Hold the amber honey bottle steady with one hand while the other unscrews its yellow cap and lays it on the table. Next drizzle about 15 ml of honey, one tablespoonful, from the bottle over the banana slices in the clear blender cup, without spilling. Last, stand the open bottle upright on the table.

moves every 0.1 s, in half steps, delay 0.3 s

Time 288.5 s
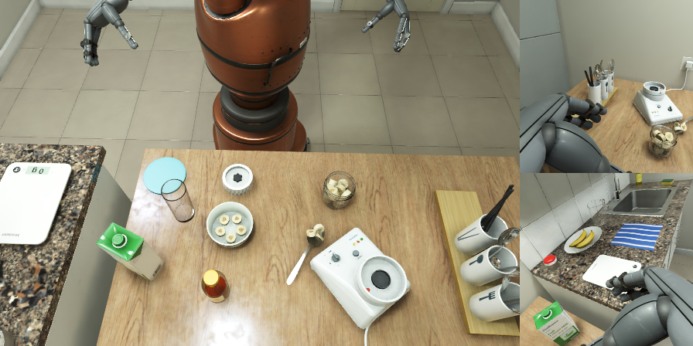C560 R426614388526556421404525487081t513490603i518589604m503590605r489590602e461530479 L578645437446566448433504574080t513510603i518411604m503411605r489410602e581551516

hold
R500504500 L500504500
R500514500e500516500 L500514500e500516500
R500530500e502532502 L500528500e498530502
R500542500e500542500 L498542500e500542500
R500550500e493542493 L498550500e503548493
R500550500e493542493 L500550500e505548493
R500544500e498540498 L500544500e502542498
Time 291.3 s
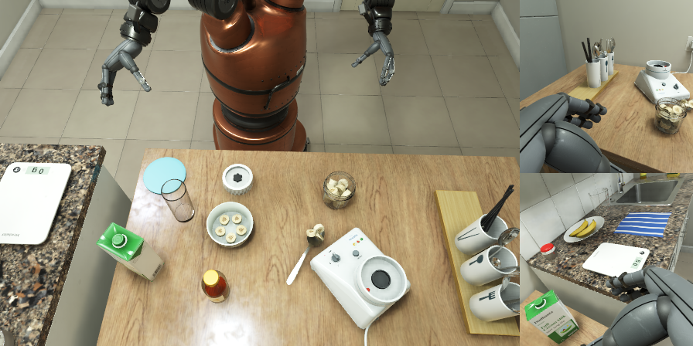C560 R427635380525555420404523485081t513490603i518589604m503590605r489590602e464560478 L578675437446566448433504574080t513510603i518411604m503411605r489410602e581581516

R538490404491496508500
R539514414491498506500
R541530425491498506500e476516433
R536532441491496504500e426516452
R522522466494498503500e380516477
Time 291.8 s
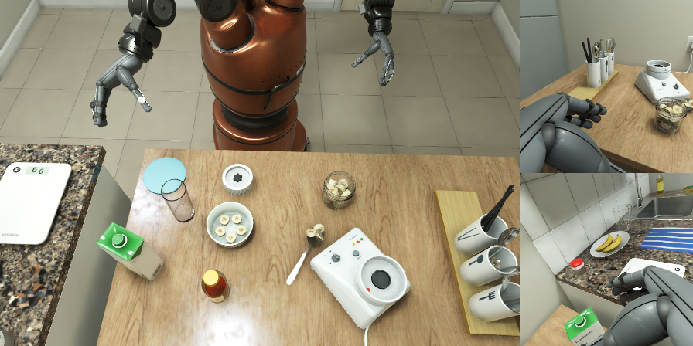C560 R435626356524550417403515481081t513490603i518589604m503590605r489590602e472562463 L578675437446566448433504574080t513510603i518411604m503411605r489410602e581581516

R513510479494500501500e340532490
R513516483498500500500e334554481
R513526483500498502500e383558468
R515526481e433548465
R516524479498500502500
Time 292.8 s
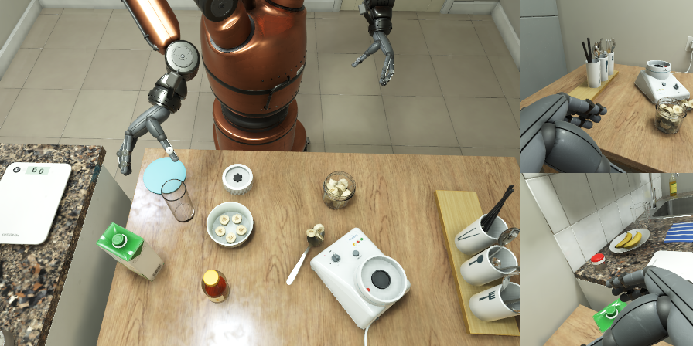C560 R447642337523544413403508478081t513490603i518589604m503590605r489590602e427582442 L578675438446566448433504574080t513510603i518411604m503411605r489410602e581581516

R544592464494498503500e512598429
R543592466494498503500e521594437
R541592468494500503500e527592444
R535594471496500503500e532590452
R533594472496498503500e532586462
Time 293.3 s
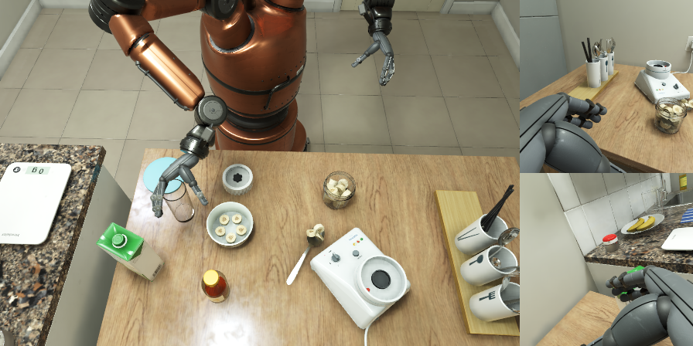C560 R460666325524541412403503476081t513490603i518589604m503590605r489590602e425609419 L578675438446566448433504574080t513510603i518411604m503411605r489410602e581581516

R524588473e531582470
R514580475
R507566481
R503548485
R501526494
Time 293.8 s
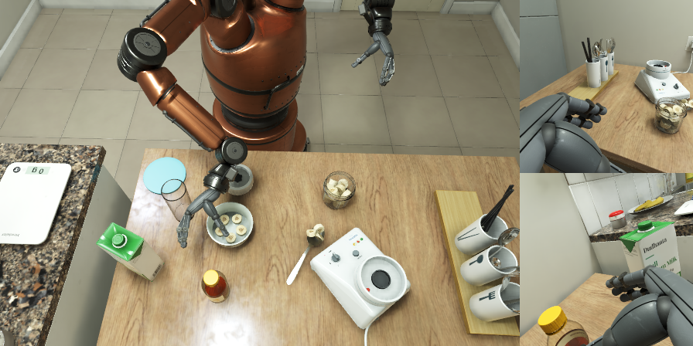C560 R469691317524539411403500474081t513490603i518589604m503590605r489590602e433633407 L578675437446566448433504574080t513510603i518411604m503411605r489410602e581581516

hold
hold
hold
hold
hold
hold
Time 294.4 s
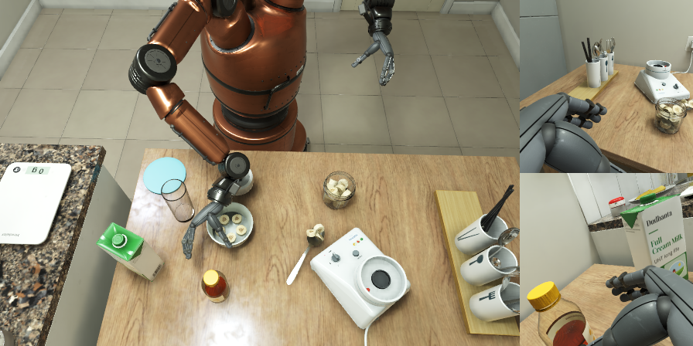C560 R469700315524539411403500474081t513490603i518589604m503590605r489590602e437642405 L578675437446566448433504574080t513510603i518411604m503411605r489410602e581581516

R500498500
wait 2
R503514483
R508528466
R514536453
R515536447
R513532447500502500500
R511528449
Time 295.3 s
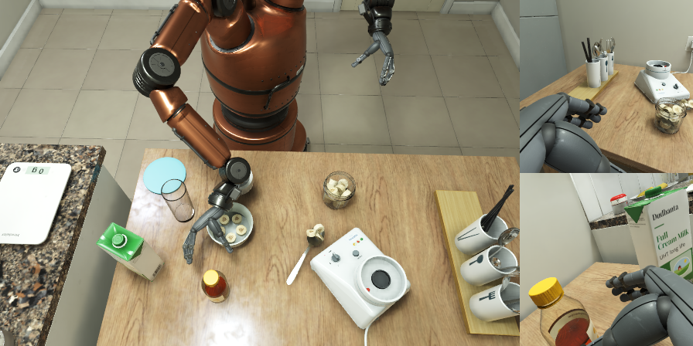C560 R470703311524539411403500474081t513490603i518589604m503590605r489590602e439645404 L578675438446566448433504574080t513510603i518411604m503411605r489410602e581581516

R510522455
R509516462
R504508479
R501502494
hold
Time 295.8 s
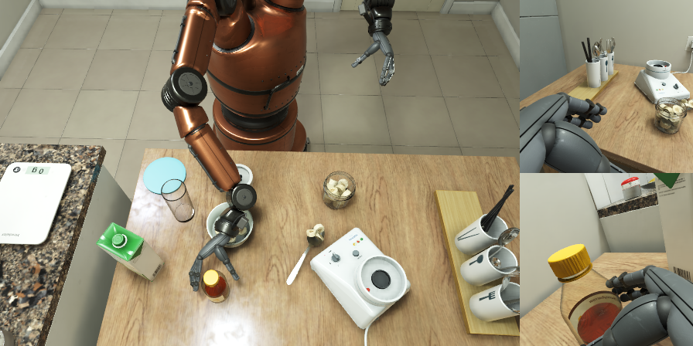C560 R474711297523539411403500475081t513490603i518589604m503590605r489590602e454657401 L578675437446566448433504574080t513510603i518411604m503411605r489410602e581581516

Rt500505501i500495501m500495500r500495500
hold
Rt500505501i500494501m500495500r500495500
Rt500506500i500495500m500495500r500495500
Ri500495500m500495500r500495500
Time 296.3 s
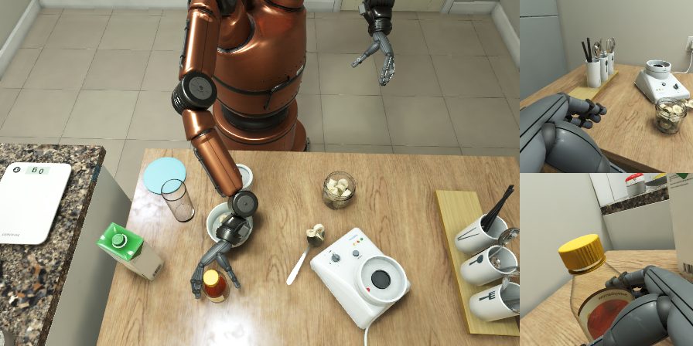C560 R475712294523539411403500475081t513492604i518586605m503587605r490587602e458659401 L578675437446566448433504574080t513510603i518411604m503411605r489410602e581581516

Rt500505500i500496500m500495500r500495500
Rt500505500i500496500m500495500r500495500
Rt500506500i500496500m500495500r500495500
Rt500505500i500496500m500495500r500495500
Rt500505500i500496500m500495500r500501500
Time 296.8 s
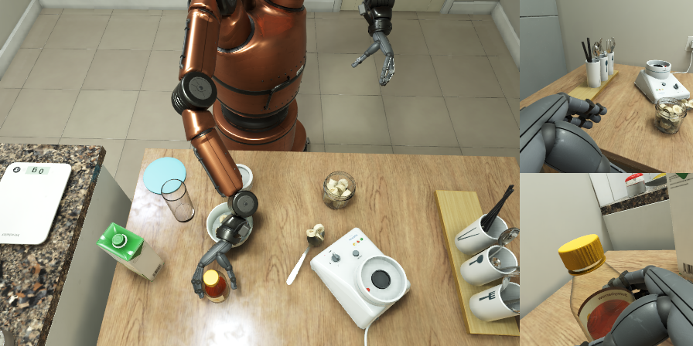C560 R475712294523539411403500475066t513500604i518578606m503579605r490579602e458659401 L578675437446566448433504574080t513510603i518411604m503411605r489410602e581581516

Rt500505500i500496500m500495500r500501500
Rt500505500i500496500m500498500
Rt500504500i500496500m500501500
Rt500499500i500499500m500501500
Rt501518498i500491499m500493499r500497500
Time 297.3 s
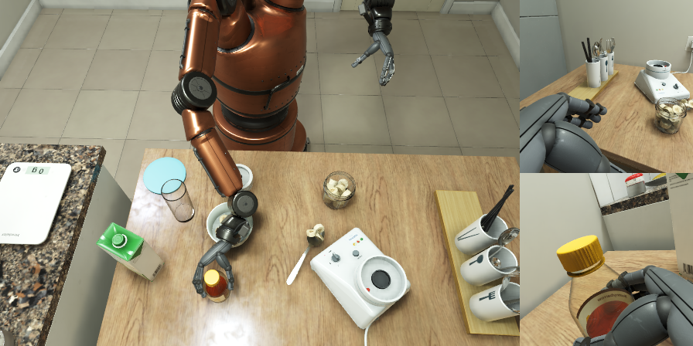C560 R475712294523539411403500475052t513508604i518571605m504573605r490577602e458659401 L578675437446566448433504574080t513510603i518411604m503411605r489410602e581581516

Rt503537490i500479497m500487498r500495500
Rt505549479i499471493m500483497r500492500
Rt505546480r500492500
Rt505546478i499469491m500480495r500491500
Rt504544479i500469491
Rr501491499
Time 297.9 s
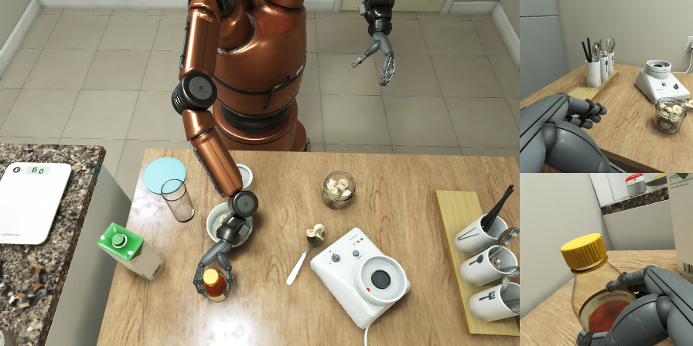C560 R475712294523539411403500475041t514516604i517568605m503571605r489574602e458659401 L578675437446566448433504574080t513510603i518411604m503411605r489410602e581581516

hold
hold
Lm500501500
Li498500500m500513500r500507501
Li497500500m500540488r500532497
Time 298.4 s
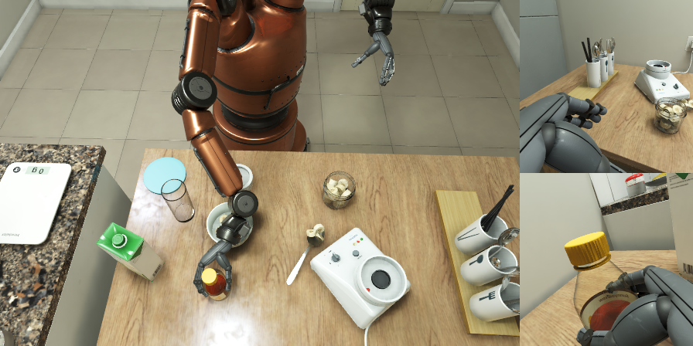C560 R475712294523539411403500475040t515516604i517567605m503570605r489573602e458659401 L578675437446566448433504574080t513510603i518411604m503411605r489410602e581581516

R500500500t502544479 Li496500500m501546471r501553476
Li497500500m502534461r502545460
Lm502514470r501522459
Lm501504485
Lr501499492
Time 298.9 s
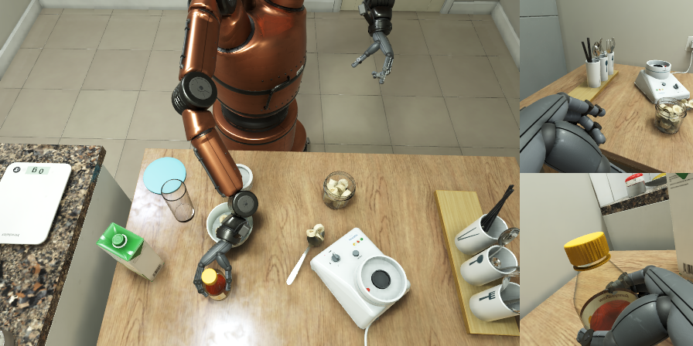C560 R475712294523539411403500475040t514516604i517567605m503570605r489573602e459659401 L578675437446566448433504574064t513510603i514411604m504456585r491456589e581581516

Lr500499497
R499488504
R499466508 Lr500500499
R500436510t502544480i500470492
R503414516500498500500e455438498
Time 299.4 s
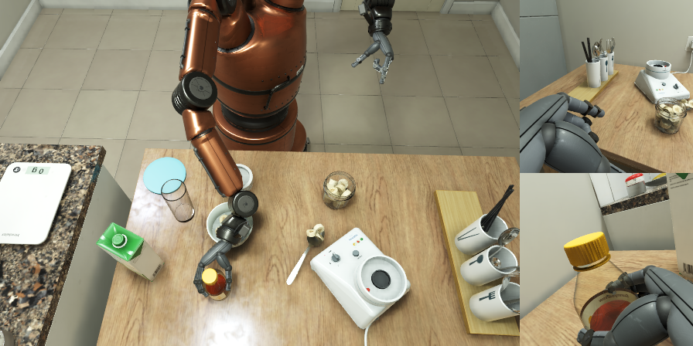C560 R475712294523539411403500475040t514516604i517567605m503570605r489573602e459659401 L578675437446566448433504574060t513511603i513411604m505463563r491466556e581581516

R509406529500494500500
R522412543500488500500
R539432560498478500500
R558458575498468500500
R571478587498462500500
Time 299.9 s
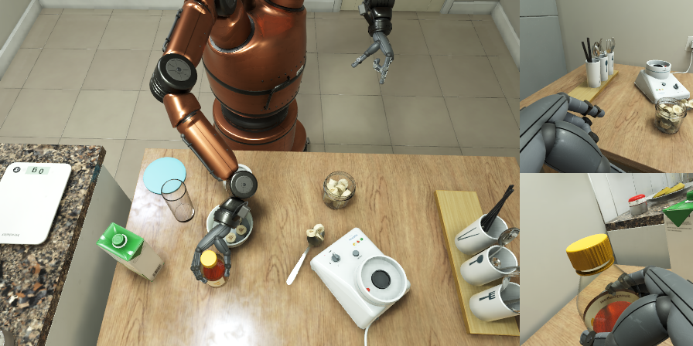C560 R476696298524539411404500474038t511516603i517565604m503568605r489573602e448646401 L578675437446566448433504574060t513511603i513411604m505463563r492466556e581581516

R575488590498460498500e466470516
R575492590498460498500e468482516
R575492588498460500500
R575492590498458500500
R575492590498458498500
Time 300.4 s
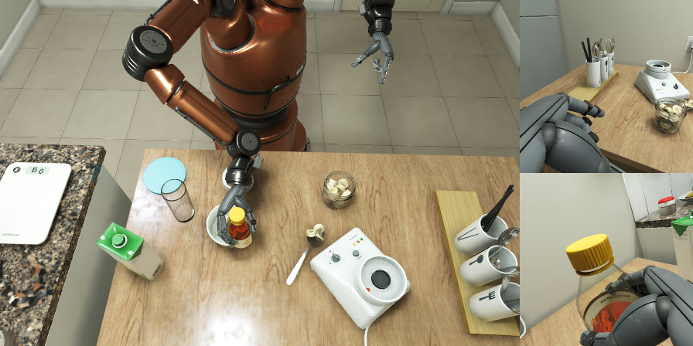C560 R493685322551538423417500445038t511516603i517565604m503568605r489573602e437631406 L578675437446566448433504574060t513511603i513411604m505463563r492466556e581581516

R575494590498458498500t506544480i500473493r501491499e491498506
R573496590498460500500
R571496591498460500500 L502498498500504502500
R572494593498460500500 L506496497499510504500
R572496593498460498500 L511494494497516509500
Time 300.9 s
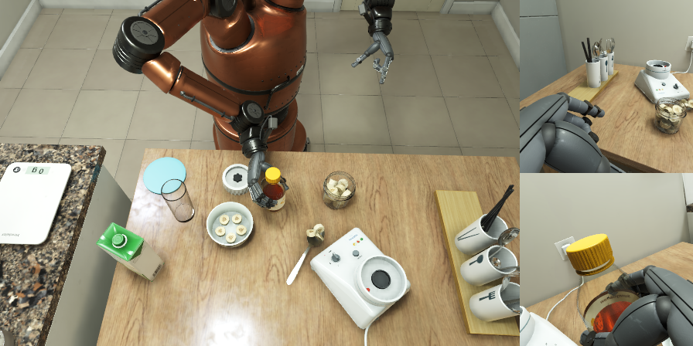C560 R514684347577536447443499418038t511516603i516565604m503568605r489573602e432627408 L578675437446566448433504574060t513511603i513411604m505463563r492466556e581581516

R572498593498460498500 L516492489496522513500
R570500593498460500500e509512492 L522490486497530515500
R568498593498460500500 L523488484497534519500
R568498593498460500500 L521488484498538521500
R568500595498460500500 L520490484498538521500
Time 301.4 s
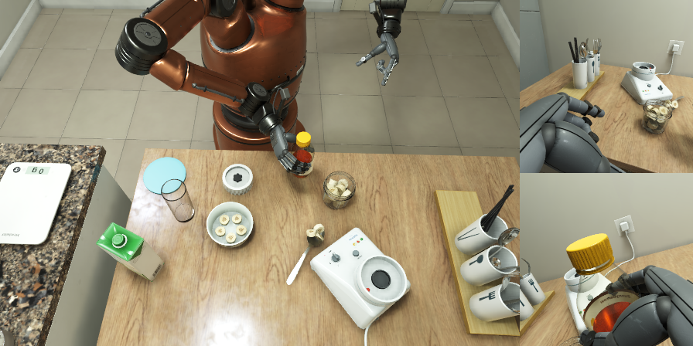C560 R534683373591535477477497403038t511516603i516565604m503568605r489573602e434627407 L580674436434561455445501583060t513511603i513411604m505463563r492466556e585584518

R568502595498460498500 L515490483497538519500
R568502595498460498500 L509488482495538519500
R566500596498460500500 L501488482496538521500t500495501i500504501
R566500596498460500500 L494488481498538521500
R563500592498462500500 L486486480497536519500t500492502i500508502
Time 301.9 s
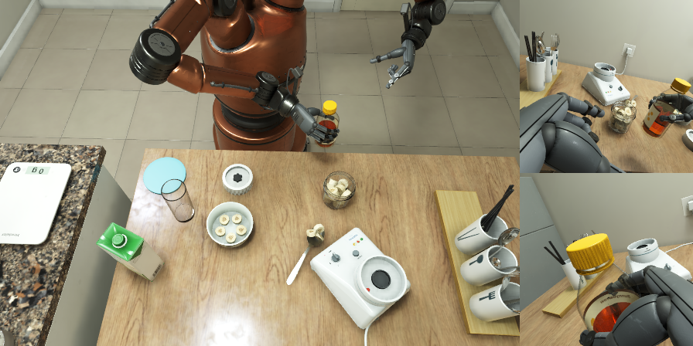C560 R552684400593534511514495401038t511516603i516565604m503568605r489573602e441631404 L585671432413546482477496597060t513511603i513411604m505463563r492466556e592595511

R557500581498466500500 L478484480497534519500t500477502i500523502m500500498r500500498
R547500567498472500500e545514492 L474484482497532517500t500495500i500506500m500500499r500501500
R536500551500480500500 L477486484497528515500
R520498531500488500500 L479490487496522513500t500505498i500496498m500500501r500500501
R508498513 L484492491498516511500t500499499i500501499
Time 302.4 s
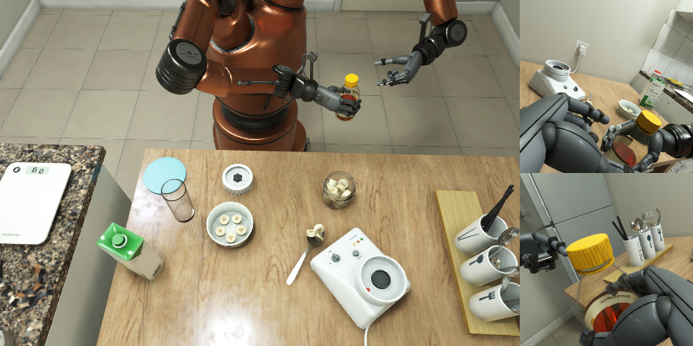C560 R568684425584535542546493412038t511516603i516565604m503568605r489573602e456635400 L582667428405529512512496599035t513494606i513428607m505463562r492466555e595610499

L491494496499510506500t500499500i500502500
Lt500487500i500513500m500500499r500500499
R498498500t506544479r500491500 L498498500500502500500t500498500i500501500m499500500r500499500
Lm500500501r500500501
Lm500500501r500500501
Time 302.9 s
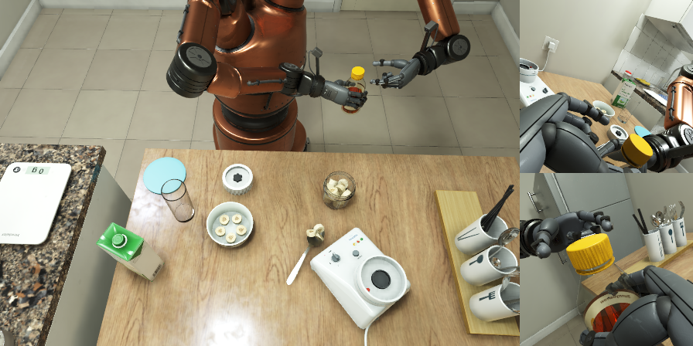C560 R572685431581535548553493415038t511516603i516565604m503568605r489573602e461637399 L578664426406521527528500596039t513497605i513426605m505463562r492466556e594619492

L500500500
L490500502498500498500
L471502507497500492500
L457504512498500488500
L453506512498500490500
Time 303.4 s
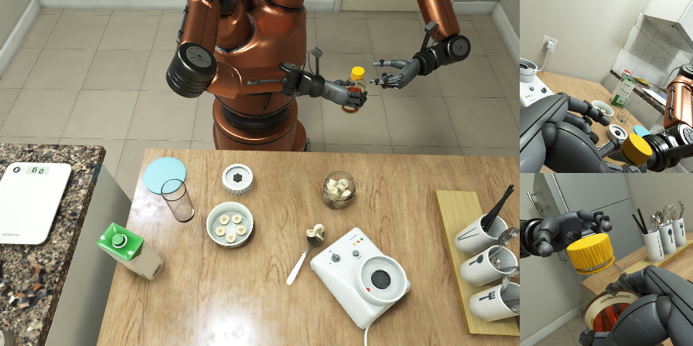C560 R572685431581535548553493415038t512516603i516565604m503568605r489572602e461637399 L578664426406521528528500596036t513495604i513427605m505463563r492466556e594619491

L459508511499500494500
L465508510499500496500
L475504509
L489500504
hold
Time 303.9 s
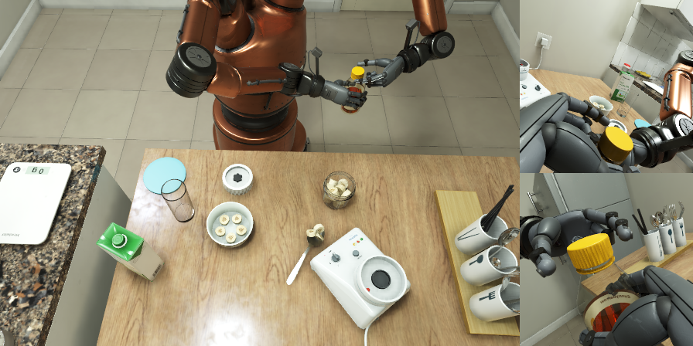C560 R572685431581535548553493415038t512516603i516565604m503568605r489572602e461637399 L568666428408528527529500596037t513495604i513427605m505463563r492466556e592611493

Lt500494500i500506500
hold
Li500506500
Lt500496500i500505500
Lt500496500i500505500
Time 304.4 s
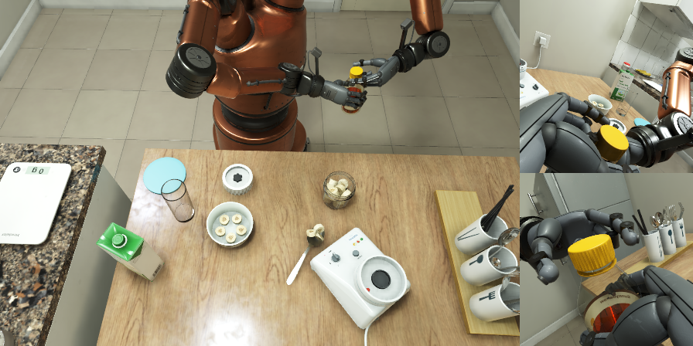C560 R572684431581534548553493415038t511516603i516565604m503568605r489573602e461637399 L566667429408529527528500596032t513492604i513430605m505463562r492466556e592609494

Li500505500
Lt500496500i500504500
Lt499496500i499504500
Lt499496500i499504500
Rt508544479i501474493 Lt500496500i500502500
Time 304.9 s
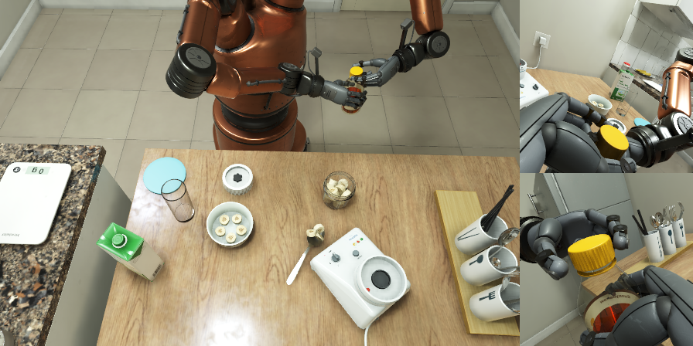C560 R572684431581534547553493415038t511516603i516565604m503568605r489573602e461637399 L566667429408529527528500596022t513486604i513438605m505463562r492466556e592609494

Lt500496500i500499500
Lt500496500m500500501
Lt500499500i500502500
Lt502481495i503520495m500500499r500500498
Lt504465484i506536483m500500497
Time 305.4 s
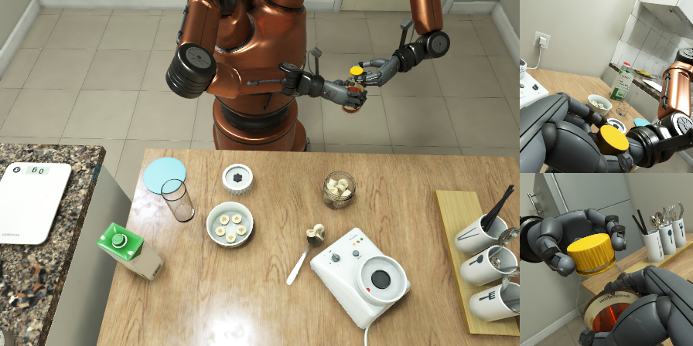C560 R572685431581534547553493415038t512516603i518565604m503568605r489573602e461637399 L566667429408529527528500596017t513481605i513439605m505464562r492466556e592609494

Lt506455473i508542473r500500497
Lm500500498
Lt505459478i506534481m500500498r500500498
Lt505461480i506532483m500500498r500500498
Lt506458476i507536479m500500498r500500498
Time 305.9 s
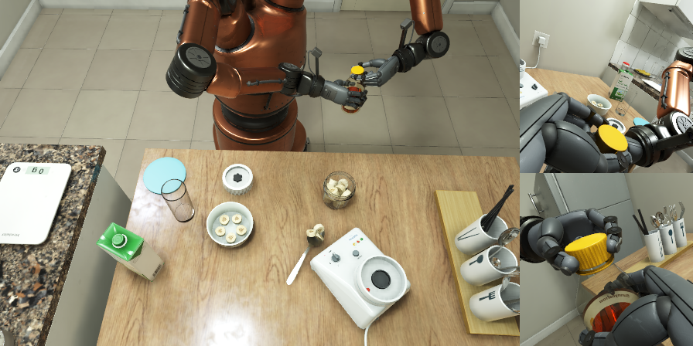C560 R572684431581535548553493416038t512516603i518565604m503568605r489573602e461637399 L565667429408529528529500596011t513478604i514446604m505462557r492466553e591609494

Lt506456472i508539474r500500498
Lm500501499r500500498
Lt506457473m500501499r500500498
L500500500500498500500r500499498
L500500500500492500500
